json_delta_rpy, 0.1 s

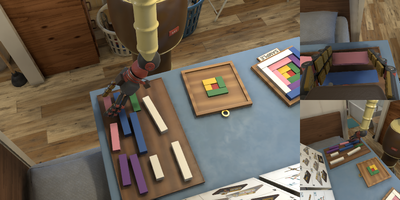R 324 -468 60, -27 -63 -73, -91 40 -1, 88. Camera 966 -683 1046, -46 30 -84, 62 78 -6

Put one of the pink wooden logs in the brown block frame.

{"arm": {"position": {"x": 3.9, "y": 4.4, "z": 8.1}, "grip": 0.60}}
